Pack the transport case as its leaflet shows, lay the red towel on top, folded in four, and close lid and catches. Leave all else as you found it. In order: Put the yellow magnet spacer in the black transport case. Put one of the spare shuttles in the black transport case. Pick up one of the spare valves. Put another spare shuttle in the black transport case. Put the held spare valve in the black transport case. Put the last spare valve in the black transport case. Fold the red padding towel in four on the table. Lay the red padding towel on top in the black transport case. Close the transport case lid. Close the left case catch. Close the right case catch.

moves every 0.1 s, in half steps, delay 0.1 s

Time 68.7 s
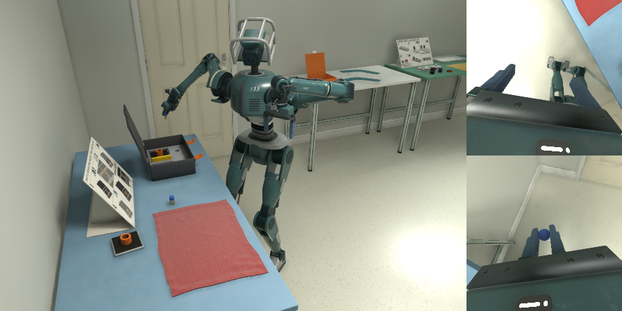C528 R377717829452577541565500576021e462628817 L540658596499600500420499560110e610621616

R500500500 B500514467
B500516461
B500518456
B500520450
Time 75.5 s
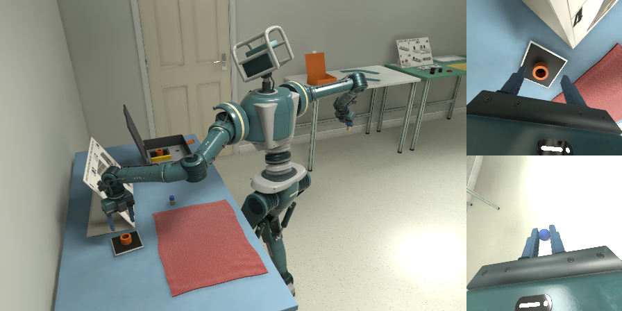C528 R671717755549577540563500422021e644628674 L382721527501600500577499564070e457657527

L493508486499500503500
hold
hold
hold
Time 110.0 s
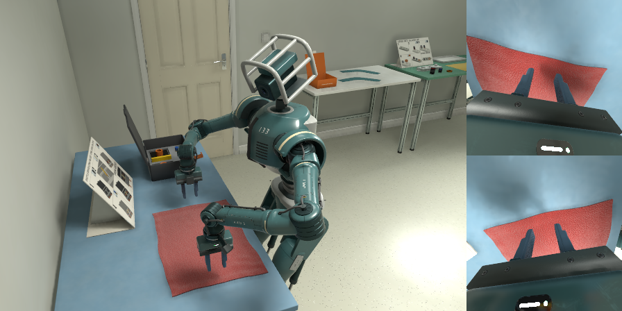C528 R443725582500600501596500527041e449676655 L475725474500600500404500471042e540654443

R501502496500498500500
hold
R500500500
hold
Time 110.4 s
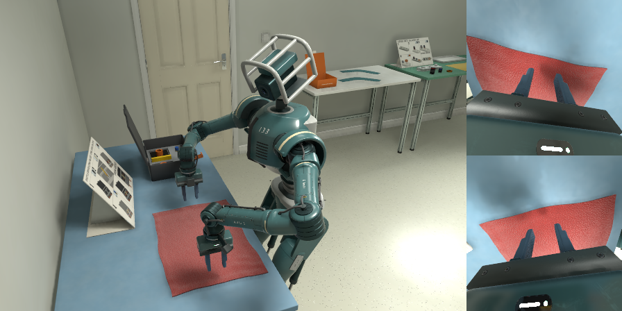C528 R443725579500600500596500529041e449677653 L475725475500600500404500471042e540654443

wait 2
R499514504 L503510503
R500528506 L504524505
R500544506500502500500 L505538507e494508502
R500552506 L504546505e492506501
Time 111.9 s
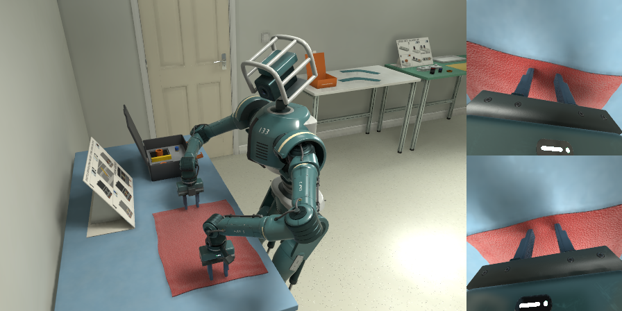C528 R443738581500600500596500529041e451682655 L476737476500600500404500471042e538657443

R500506500 L500506500
R500506500 L500506500
R500508500500500500497 L500508500
R500508500500500500496 L500508500500500500497
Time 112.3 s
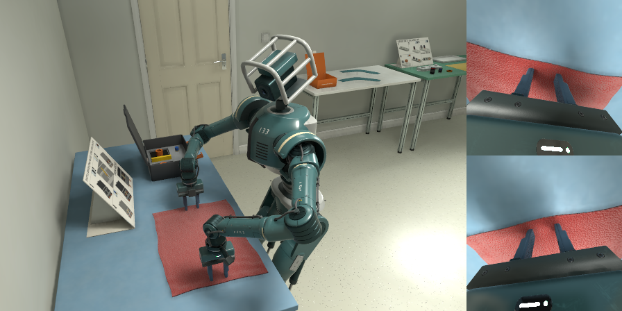C528 R443739581500600500596500529041e452682655 L476738476500600500404500471042e538657443

L500508500
R500508500502500499490 L500506500500500500490
R500506500502500499490
hold
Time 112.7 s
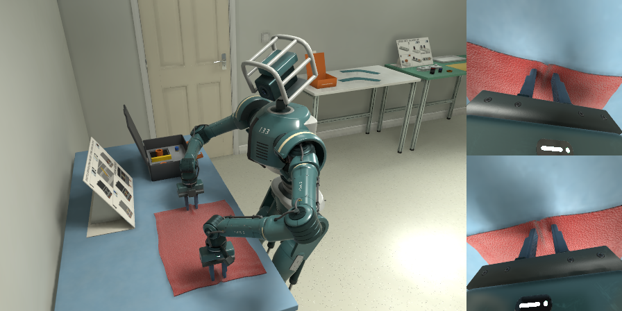C528 R443739581500600500596500529028e452682655 L475738476500600500404500471029e538657444

hold
R499506503500500500490 L502506499500500500490
R499506503500500500490
hold
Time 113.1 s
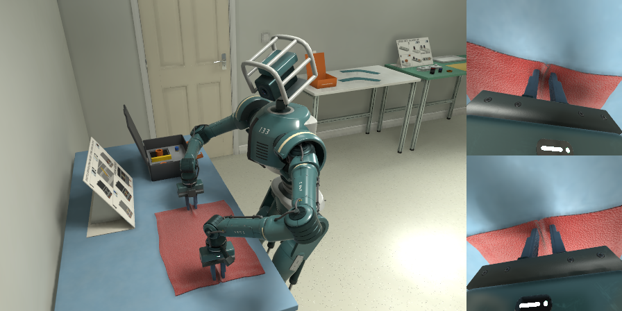C528 R443739581500600500596500529018e452682655 L476738476499600500404499471020e538657443

hold
R500508500500500500491 L502506499502500499490
hold
R500506500
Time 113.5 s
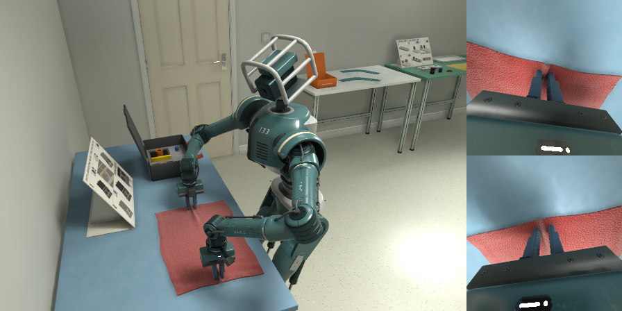C528 R443739581499600500596501529014e452682655 L476738476499600500404500471011e538657443

hold
R501506502501500497495 L499506498499500498495
R501506502501500497495 L499506498499500498495
hold
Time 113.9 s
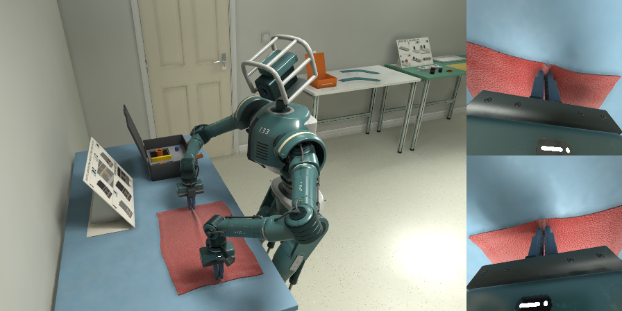C528 R443739581500600500596500529005e452682655 L476738476500600500404500471005e538657443

hold
hold
R501508502500502500490 L499506498500500500490
hold
hold
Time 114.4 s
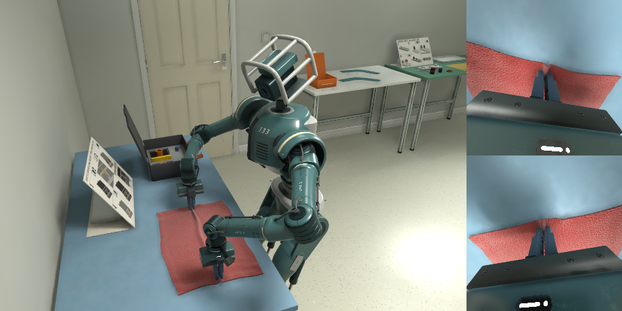C528 R443739581500600499596500528004e452682655 L476738476500600500404500471004e538657444

R501506502
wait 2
R503494503 L502492499
R505478502 L504478501
R508458504 L507458502
R512440504 L511440502
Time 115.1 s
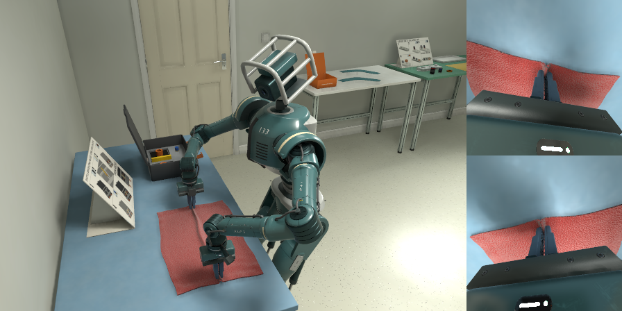C528 R444737581500600500596500528004e451682655 L476736476500600500404500471004e539657443

R517426507 L517424505
R524418506 L524416506500498500500
R529412509 L531412508e533470497
R534408511502498499500e483450500 L533410509e533470497
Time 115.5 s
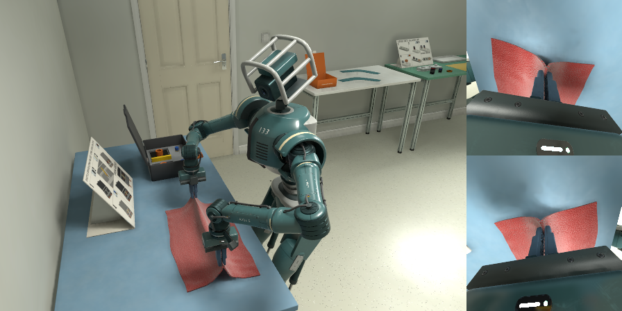C528 R447722582500600499596500528004e449676656 L480721477500600500404500471004e545652442

R534406511e476424504 L533408509
R534408511e477418502 L533408509
R531408508e482414502 L529408509
R522420507e489418498 L519418506499500498500
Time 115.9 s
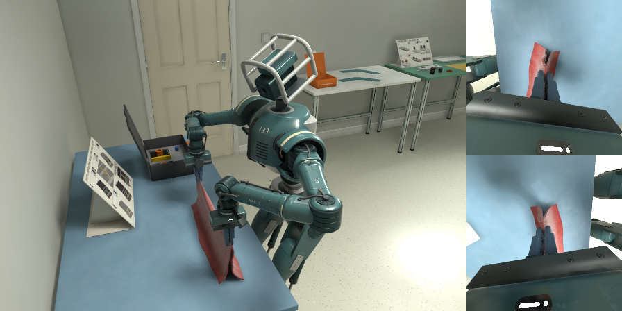C528 R454702584500600500596501529004e445663657 L487701479499600500404499471004e552647442

R489472498e496448499 L490470497
R457526488e499492498 L457526488
R440554481 L441558483
R440560481 L440560481
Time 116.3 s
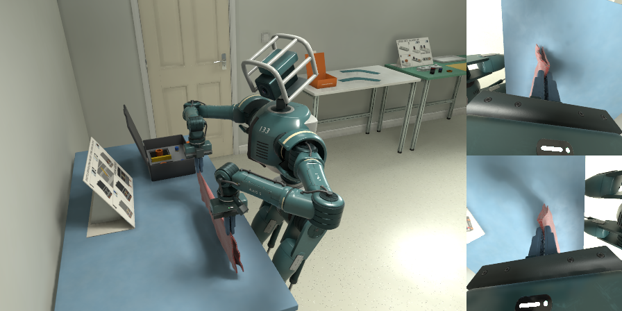C528 R453695584500600500596500529004e444652657 L486694479500600500404500471004e550645442

R445558482 L445558482
R445558483 L445558482
R443560482 L443560482
R441560483 L443560482
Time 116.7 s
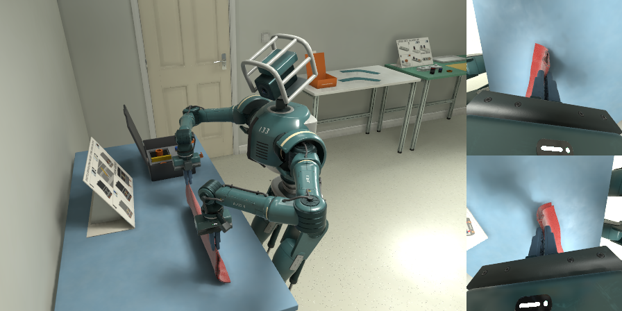C528 R441708580501600500596499529004e443658654 L473706475501600500404501471004e540648443

R442558480 L443560482
R443558482 L443560482e452516513
R443558482 L443558482e452516515
R443560482 L443556482e451518517
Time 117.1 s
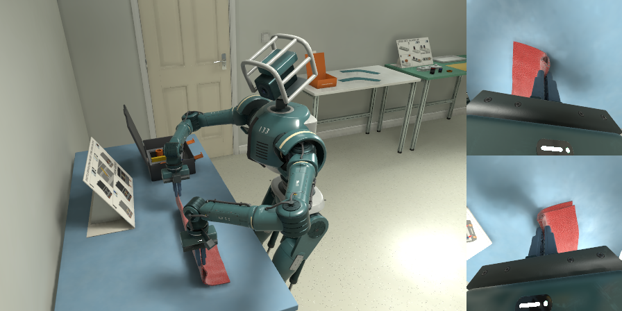C528 R429720576501600500596499529004e443663649 L461719471501600500404501471004e530653445

R445560482 L445558483
R447554483 L448554485
R459542485499500503500 L459542487
R473528490 L473528490
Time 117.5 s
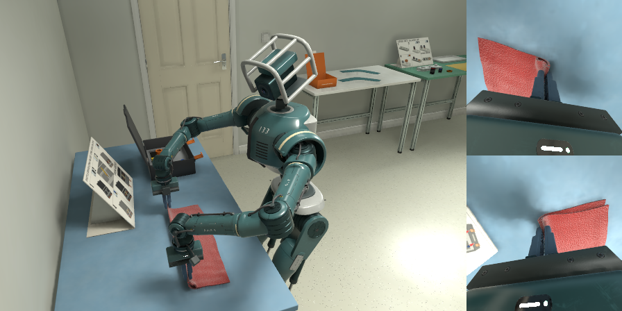C528 R417732573501600500596499529004e442667642 L449731468501600500404501470004e519657449

R488514496 L488512496
L496504499
hold
L500500500
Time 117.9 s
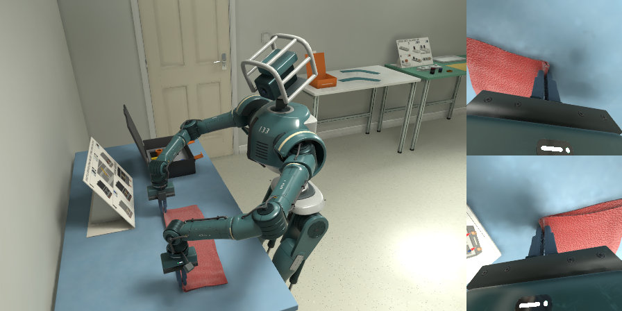C528 R413736572500600500596500529004e442669639 L446734467500600500404500471004e516659451

R498500501500500500526 L500500500500500500526
hold
hold
hold
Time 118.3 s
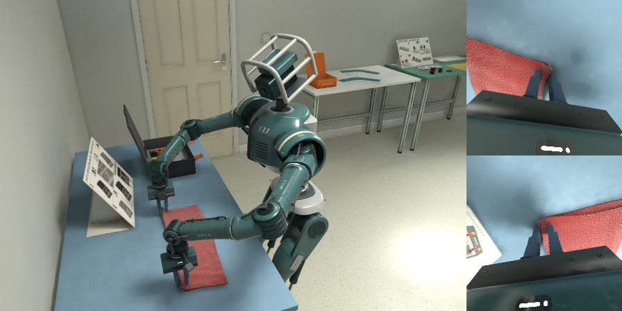C528 R413736572500600500596500529020e442669639 L446734466500600500404500471023e516659451

hold
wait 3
R500488500500498500500 L500488500
R503474497500492500503 L500474500
R512462485500478500500 L499448498
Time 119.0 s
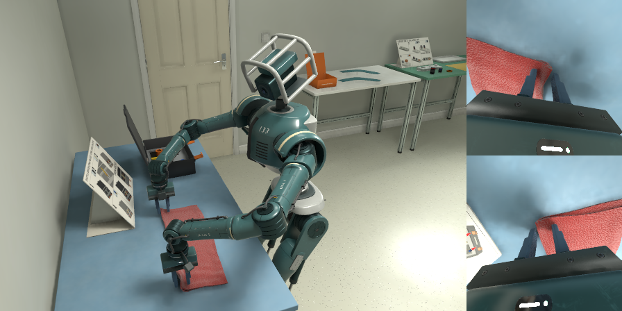C528 R413735572500600500596500529030e442668640 L446733467500600500404500471030e516659451

R523460470500464500504 L500428500
R536470451500452500500 L500410500
R544484440500442500504 L502404499e510460492
R549490434500438500500e500498470 L499406498e505458496
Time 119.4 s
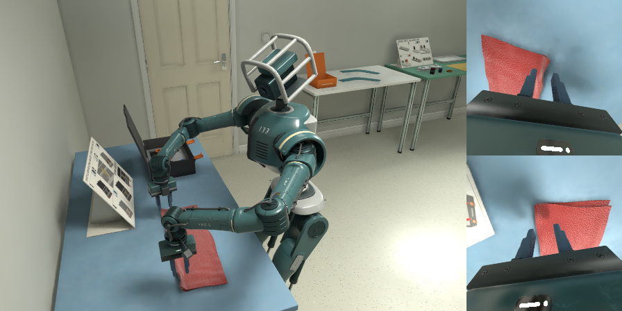C528 R418728566500600500586500551037e441665636 L446719467500600500404500471030e518654449

R549490434501438502505e496494442 L500418500
R548492432503440501500e499490437 L500440500
R548490432500440500504 L499464498
R547492435500440500500 L500484500
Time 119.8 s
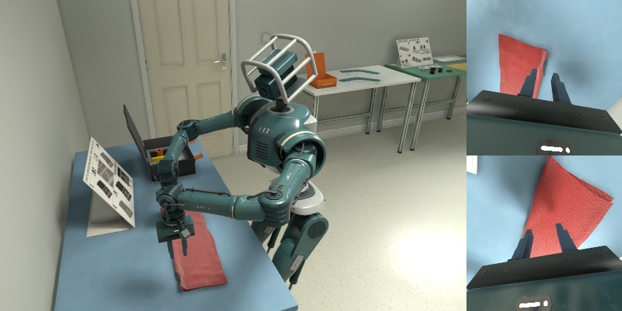C528 R428726551500600500554500584046e440664624 L446702467500600500404500471030e519646449

R547492435500438500505
R549490434500438500500 L498500501498500501500
R549490434500440500504
R544492440500444500500
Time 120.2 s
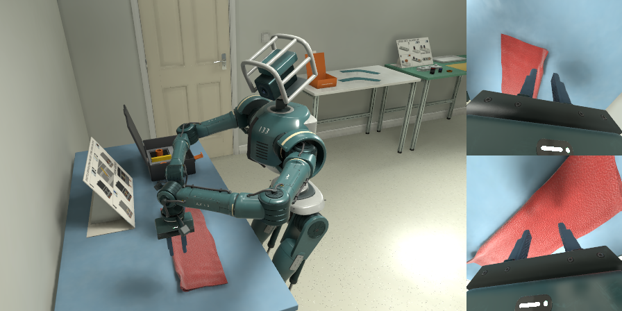C528 R438724537500600500512500599055e442662611 L446700467500600500404500471030e518646449

R538492446498450501500
R528494460498464501500
R519496476500478500500
R509500488500490500500
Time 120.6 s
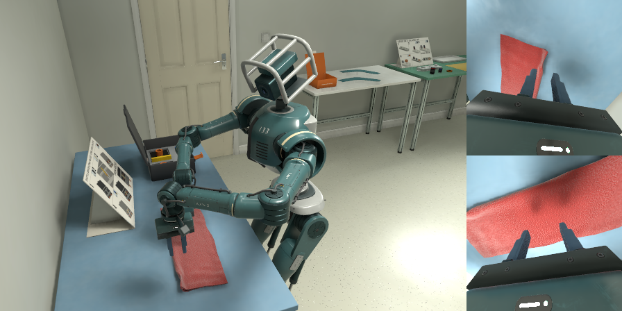C528 R446722526500600500476500597059e445661600 L446700467500600500404500471030e518646449

hold
R500500500
hold
hold
R498508501
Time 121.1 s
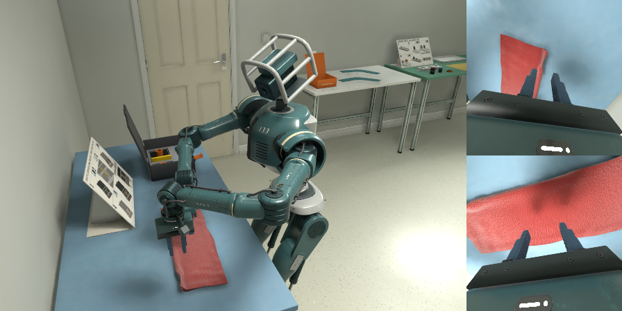C528 R447722524500600500472500596059e446661599 L446700467500600500404500471030e518646449

R499520503
R498536505
R498546507500498500500
R498546505
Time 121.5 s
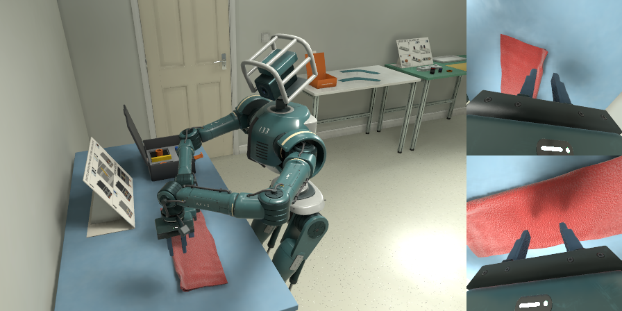C528 R447727525500600500471500596059e446663599 L446700467500600500404500471030e518646449

R499542503
R500532500
R500524500
R500512500
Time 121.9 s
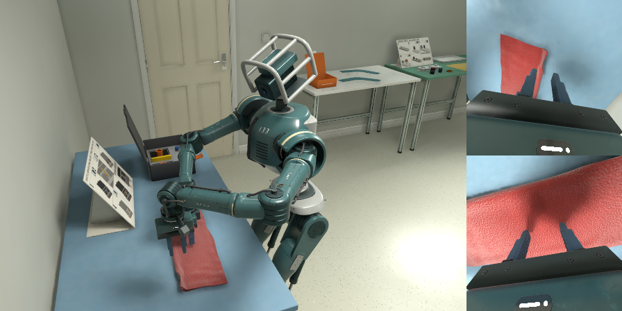C528 R446735526500600500471500596059e447667599 L446700467500600500404500471030e518646449

hold
hold
R500500500
R500504500
R500506500
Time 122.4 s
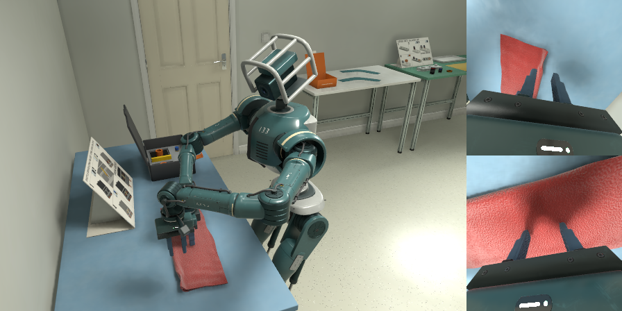C528 R446737526500600500471500596059e447668599 L446700467500600500404500471030e518646449

R500508500
R500508500
R500508500
R500508500
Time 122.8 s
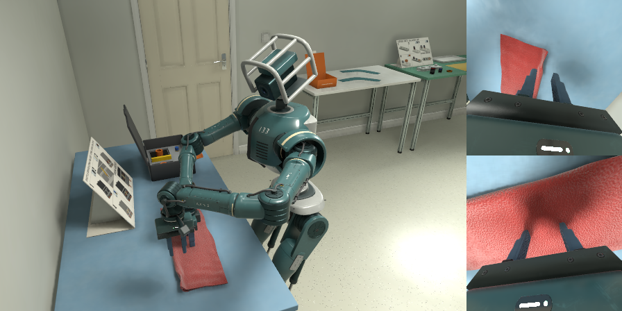C528 R446738526500600500471500596059e447669599 L446700467500600500404500471030e518646449

R500510500
R500508500500500500490
R500508500500500500490
R500508500500500500490
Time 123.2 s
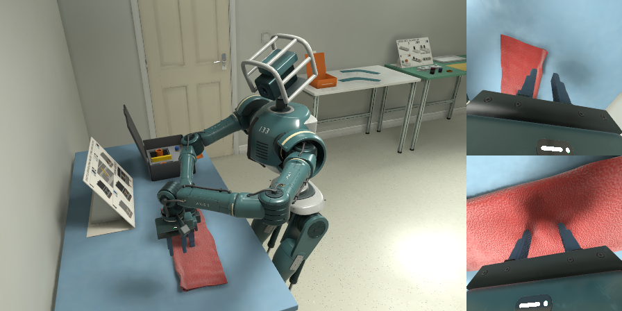C528 R446739526500600500471500596050e448669599 L446700467500600500404500471030e518646449

hold
R501506502500500500490
R500506500500500500490
R500508500500500500492
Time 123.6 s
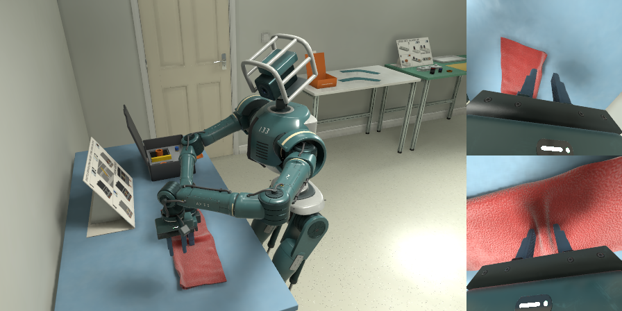C528 R447739525500600500471500596035e448669599 L446700467500600500404500471030e518646449

hold
R499508503500502500490
R499506503500502500490
R501508502500500500493
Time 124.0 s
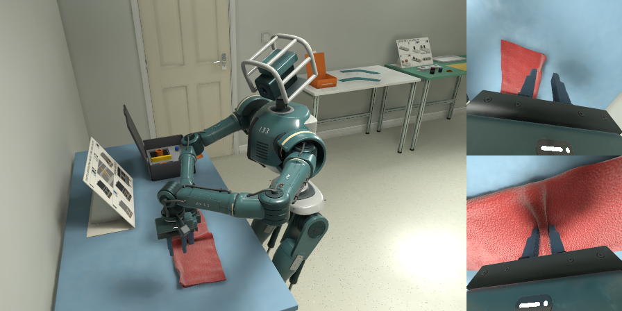C528 R446739525499600500471500596020e448669599 L446700467500600500404500471030e518646449

R501508502
R501508502501500497500
hold
R501506502502500499492
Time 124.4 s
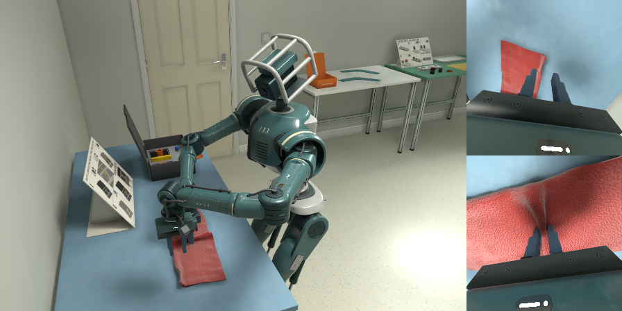C528 R446739525500600500471500596015e448669599 L446700467500600500404500471030e518646449

R501506502500500500492
R501508502500500500494
R501508502500500500494
R501508502502500499494
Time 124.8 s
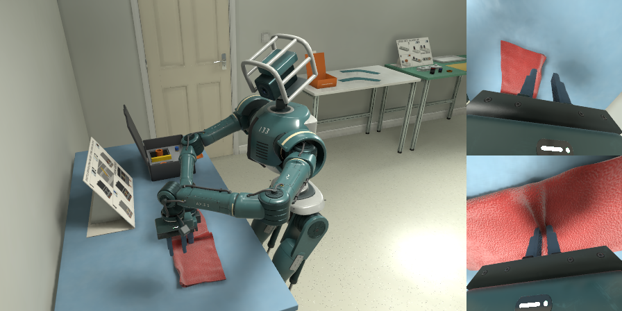C528 R447739525500600500471500596011e448669599 L446700467500600500404500471030e518646449

hold
hold
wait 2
R500492500500500500500
R501480502
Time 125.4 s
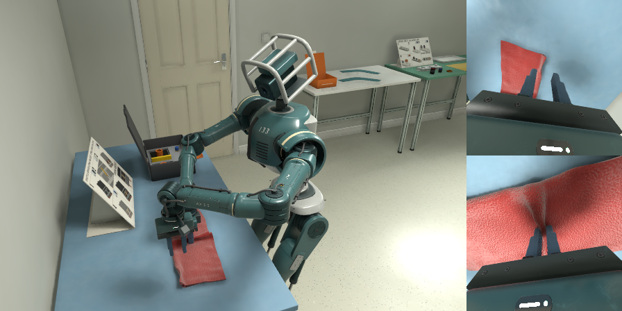C528 R447739525500600500471500596011e448669598 L446700467500600500404500471030e518646449

R499458503
R499436503
R499422503
R499420503
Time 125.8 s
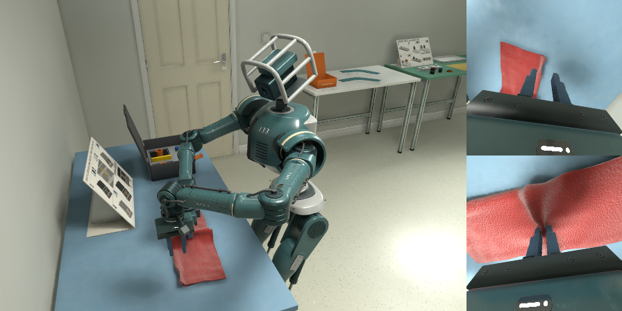C528 R446730526500600500471500596010e446665600 L446700467500600500404500471030e518646449

R498418505
R494418508
R490420514
R487420522
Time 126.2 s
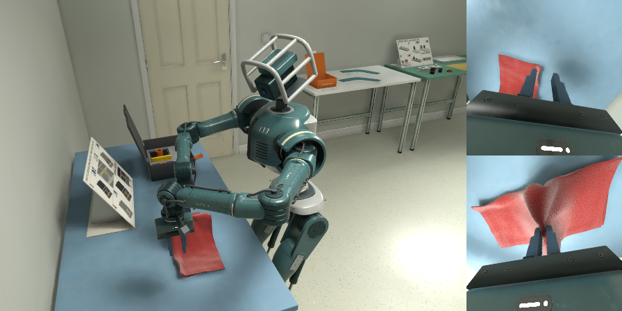C528 R446713527499600500471500596010e444656601 L446700467500600500404500471030e518646449

R482422528
R479422531500498500500
R476422534
R475424537
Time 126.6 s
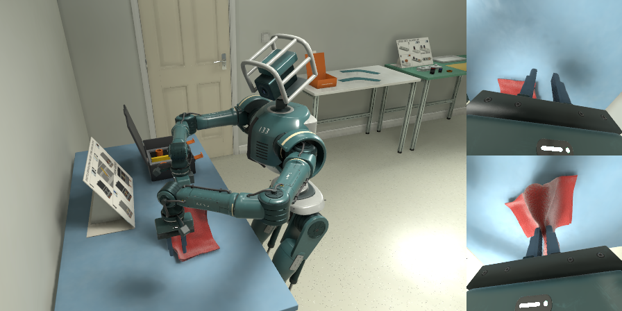C528 R442696532500600499471500596010e441647607 L446700467500600500404500471030e518646449

R476426534502498499500
R479432531
R483448523e500468517
R491468516e502464516
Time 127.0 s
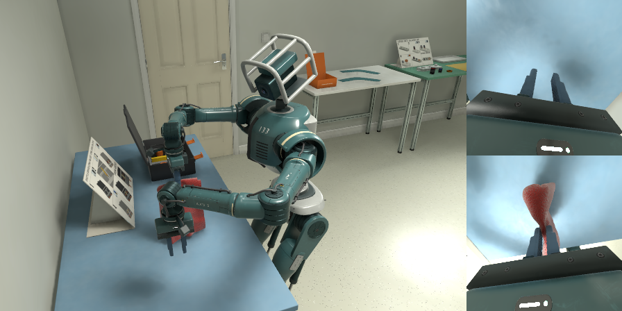C528 R437680539500600500470500595010e440639613 L446700467500600500404500471030e518646449

R494486508
hold
hold
hold
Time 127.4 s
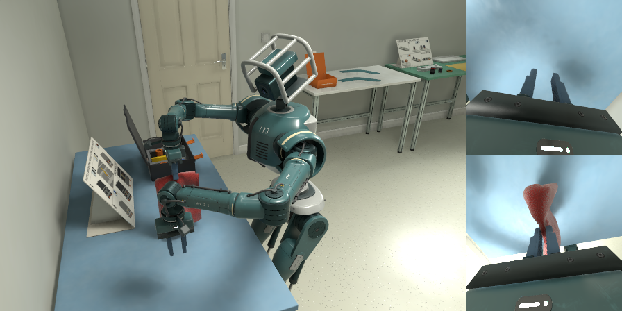C528 R436676541500600500470500595010e440634615 L446700467500600500404500471030e518646449

hold
B500498500
B499495500
B499491500
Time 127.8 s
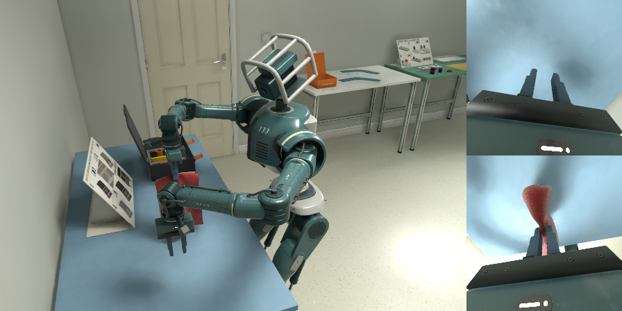C528 R436676541500600500470500595010e440635615 L446700467500600500404500471030e518646449

R501498502 B498487500
B498483500
B497480500
B497478501
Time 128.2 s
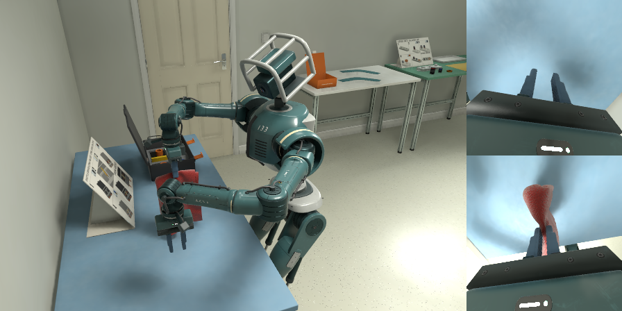C528 R435676547500600500470500595010e440635620 L445700472500600500404500471030e517646454

B497475501
B497472501
B496469500
B495467500
